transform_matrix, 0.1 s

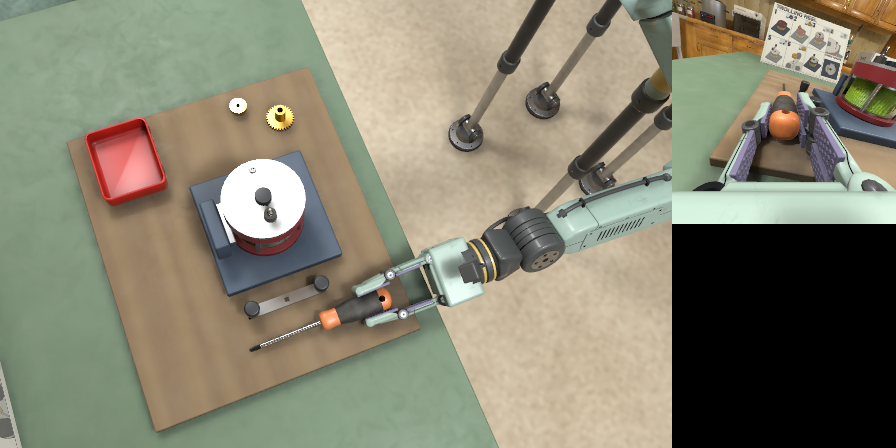R 744 251 811, 99 -12 -6, -10 -96 26, 31. Base. Camera 941 377 1752, -21 -25 -95, -88 48 7
matrix: 0.087 -0.101 0.991 0.744 0.254 -0.960 -0.120 0.251 0.963 0.262 -0.058 0.811; gripper: 0.031
base: 0.000 0.000 0.000

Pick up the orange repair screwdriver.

matrix: 0.087 -0.100 0.991 0.744 0.252 -0.960 -0.119 0.250 0.964 0.260 -0.059 0.811; gripper: 0.000
